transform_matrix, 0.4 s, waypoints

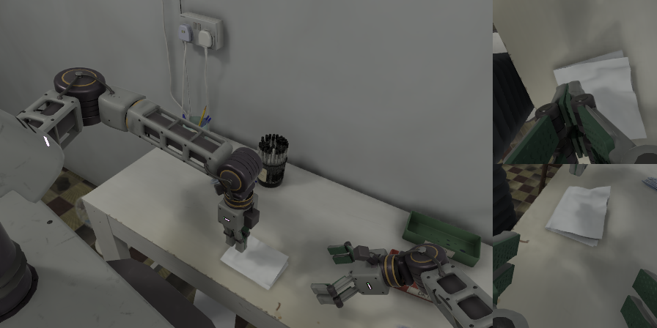R 523 -152 68, -19 77 -61, 98 20 -6, 112. L 450 55 83, 0 1 -100, 100 6 0, 0. Camera 30 -288 770, 61 47 -63, 63 -77 4
right matrix: -0.070 0.979 -0.192 0.523 0.605 0.195 0.772 -0.152 0.793 -0.062 -0.606 0.068; gripper: 0.112
left matrix: -0.060 0.998 -0.005 0.450 0.998 0.060 0.011 0.055 0.011 -0.004 -1.000 0.083; gripper: 0.000

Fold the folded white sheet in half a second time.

left matrix: -0.060 0.998 -0.005 0.487 0.998 0.060 0.011 0.069 0.012 -0.005 -1.000 0.059
